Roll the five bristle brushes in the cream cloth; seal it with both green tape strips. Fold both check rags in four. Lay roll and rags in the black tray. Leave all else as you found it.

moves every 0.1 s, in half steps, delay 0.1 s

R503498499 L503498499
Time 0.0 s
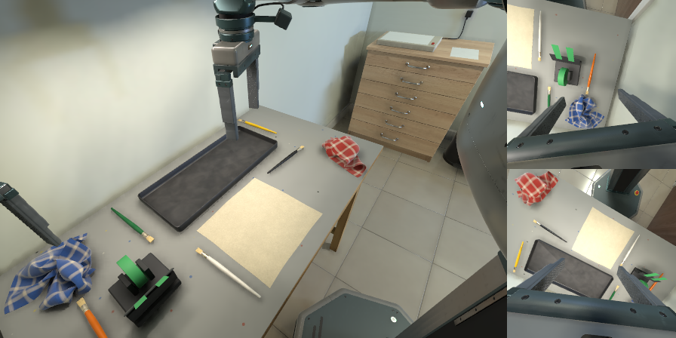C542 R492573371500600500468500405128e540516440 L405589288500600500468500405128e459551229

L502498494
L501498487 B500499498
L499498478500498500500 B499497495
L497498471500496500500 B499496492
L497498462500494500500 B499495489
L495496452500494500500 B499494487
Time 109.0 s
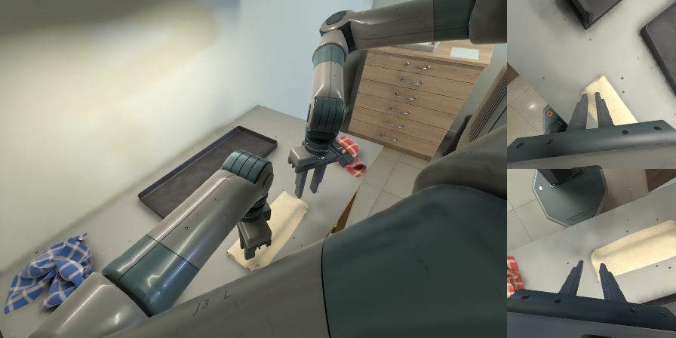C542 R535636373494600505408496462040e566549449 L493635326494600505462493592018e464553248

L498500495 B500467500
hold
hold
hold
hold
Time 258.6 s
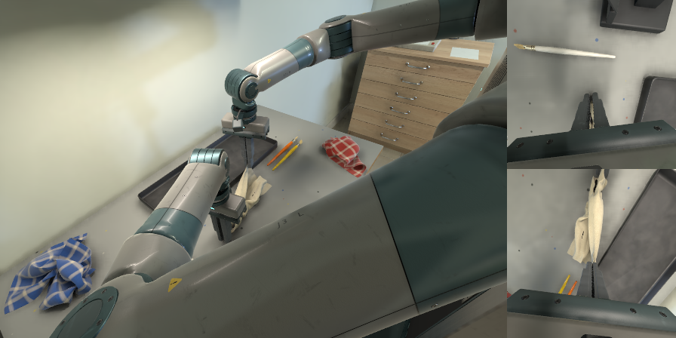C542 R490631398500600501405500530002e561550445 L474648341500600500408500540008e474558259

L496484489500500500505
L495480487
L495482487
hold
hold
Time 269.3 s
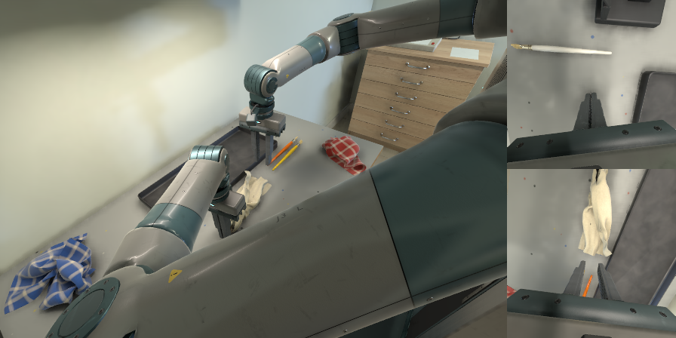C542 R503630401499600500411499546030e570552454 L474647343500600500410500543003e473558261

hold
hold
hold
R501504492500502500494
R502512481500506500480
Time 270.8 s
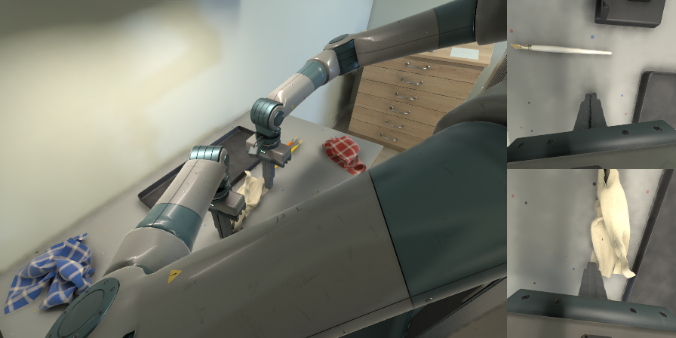C542 R506646388501600500418501558000e567563446 L474647343500600500410500543003e473558261

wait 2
R502500501
R502502501
R502504501
R503506499
R503506499
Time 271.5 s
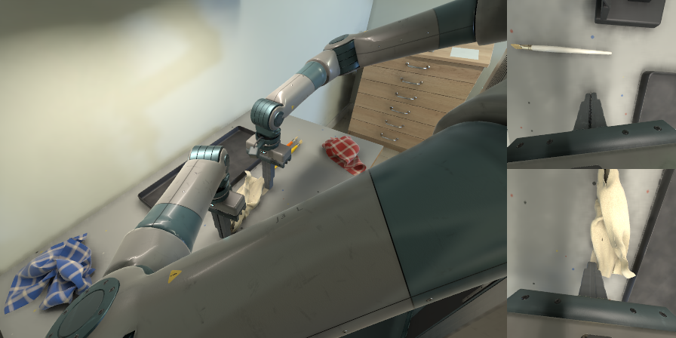C542 R506647388501600500418501558000e567563445 L474647343500600500410500543003e473558261

R503506499
R502504501
R502506501
R502498501
hold
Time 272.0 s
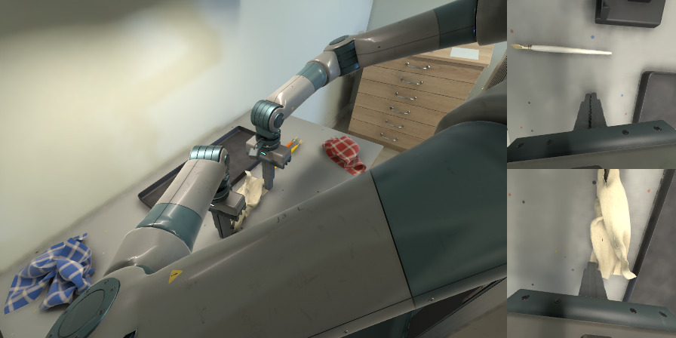C542 R506648388500600500418500558000e567564445 L474647343500600500410500543003e473558261

hold
hold
hold
hold
hold
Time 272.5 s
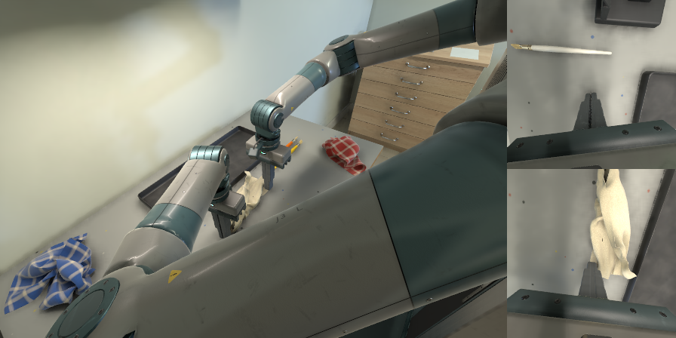C542 R506648388501600500418501558000e567564445 L474647343500600500410500543003e473558261

hold
L504498502
L505498504
L507498509
L508498512
L509498515
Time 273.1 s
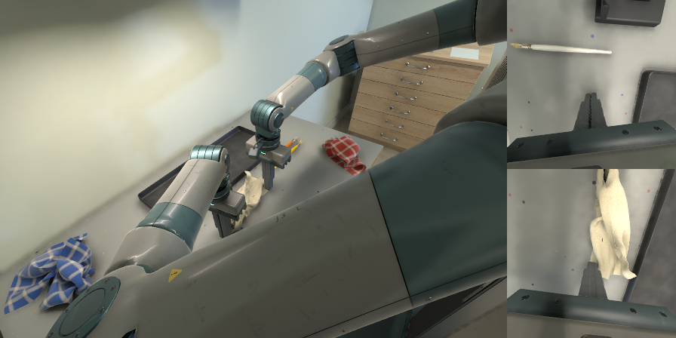C542 R506648388501600500418501558000e567564445 L474647343500600500410500543003e473558261

L509498515
L510496513
L510496513
L510498513
L510498513
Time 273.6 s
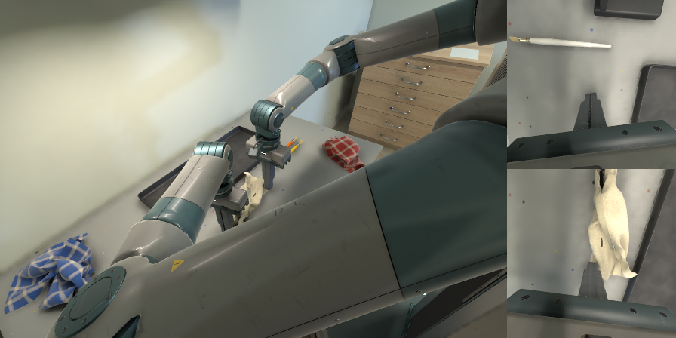C542 R506648388501600500418501558000e567564445 L476647346500600500410500543003e473559264

L510498513
L510498513
L509498515
L507498514
L508498512
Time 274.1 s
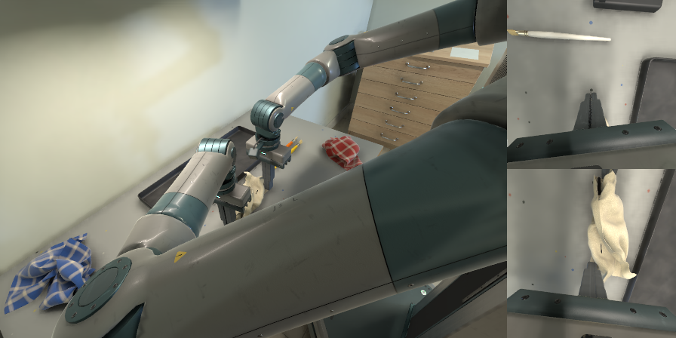C542 R506648388501600500418501558000e567564445 L477647349500600500410500543003e473560267

L509498510
L508498508
L505498504
hold
hold
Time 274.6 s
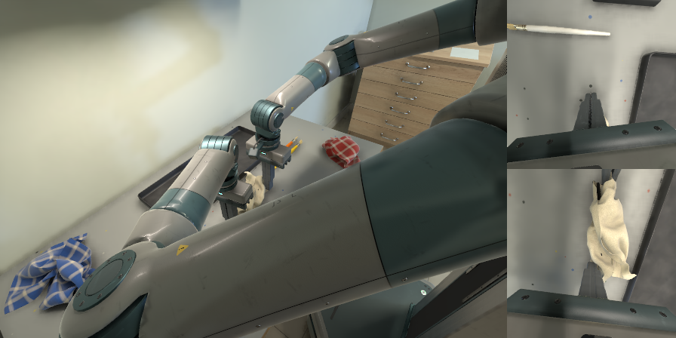C542 R506648388501600500418501558000e567564445 L478647351500600500410500543003e472561269

hold
hold
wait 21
R504492500
R504486500
R507472499
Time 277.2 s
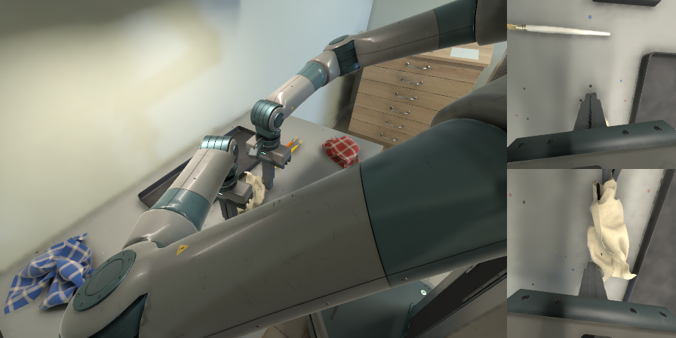C542 R506647388501600500418501558000e567564445 L478647351500600500410500543003e472561269

R507464499
R507464499
R504472500
R504484500
hold
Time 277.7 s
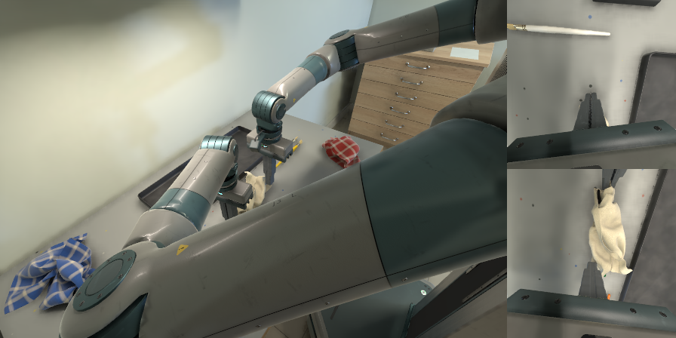C542 R507641388500600500418500558000e567561447 L478647351500600500410500543003e472561269

hold
R503498499
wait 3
R504492506500500500514
R506482516499498502516
R512470538501496503500
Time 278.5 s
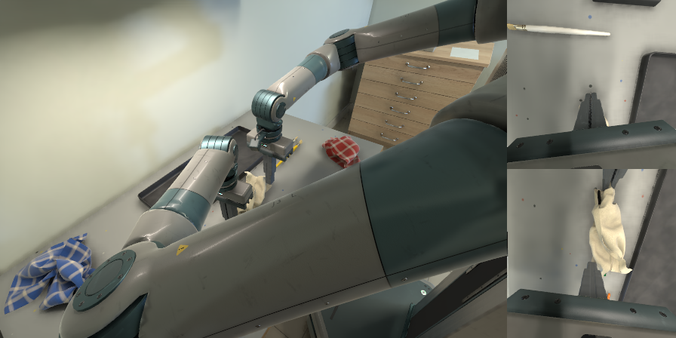C542 R507640388501600500418501558012e567560447 L478647351500600500410500543003e472561269

R516464555501494503510
R519466571500494500500
R520474574500494500504
R517484562
R513492545
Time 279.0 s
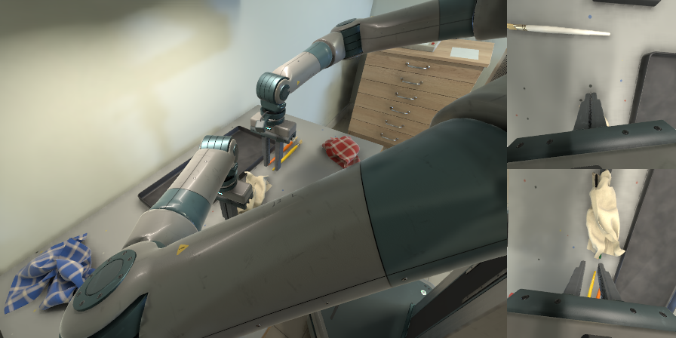C542 R510634401499600500416500554030e573555456 L478647351500600500410500543003e472561269

R507498525
hold
hold
hold
hold
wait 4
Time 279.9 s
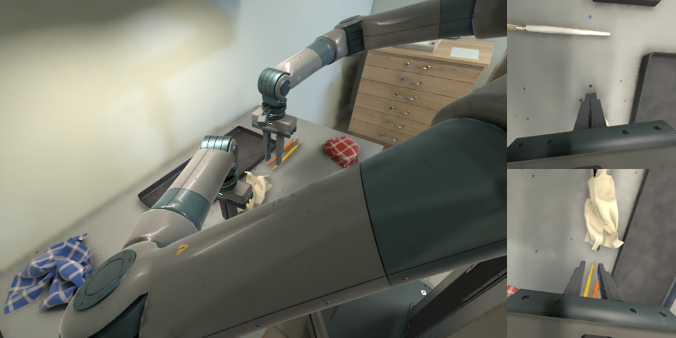C542 R511634406500600500416500554030e576554459 L478647351500600500410500543003e472561269

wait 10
R502504501500498500493
R500510500500496500479
R497524497500494500500
R494536493500492500492
R491544490500490500500
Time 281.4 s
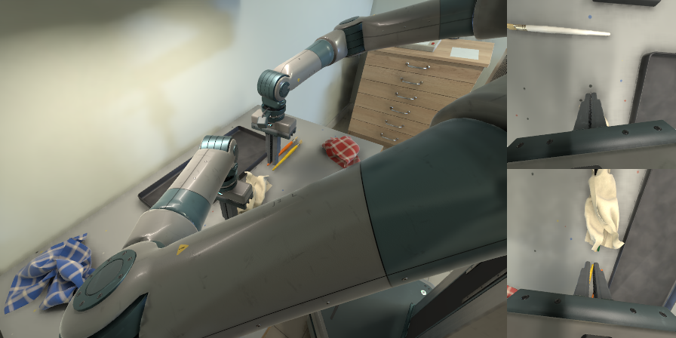C542 R510636406500600500415500553008e576555459 L478647351500600500410500543003e472561269

R491542490500490500500
R493534491500492500500
R496524494500494500500
hold
hold
